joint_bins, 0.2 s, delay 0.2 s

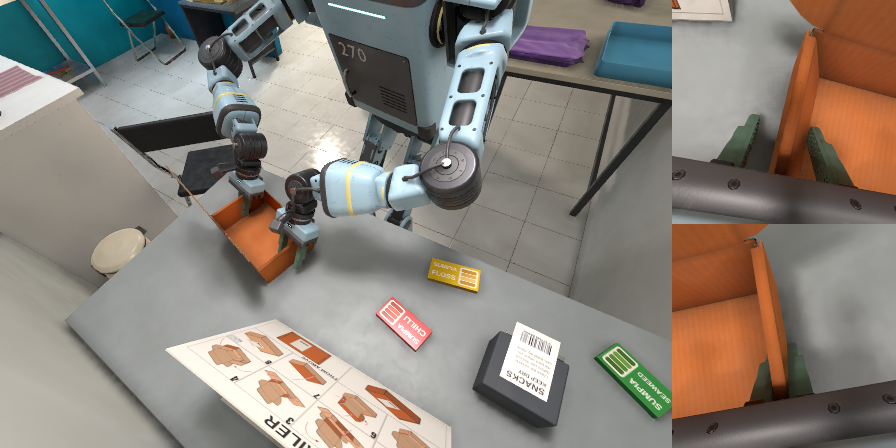R joints 86 28 -99 93 38 -66 83, 546 -120 22, 48 -1 -87, -1 -100 1, 9. L joints 84 28 -95 93 38 -67 78, 556 120 34, 49 0 -87, -1 -100 -1, 54. Torso joints 470. Base. Camera 701 539 700, -36 -48 -80, -70 70 -11

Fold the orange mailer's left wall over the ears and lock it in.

128 128 128 128 128 128 128 1 128 129 128 128 129 131 124 33 128 128 128 128
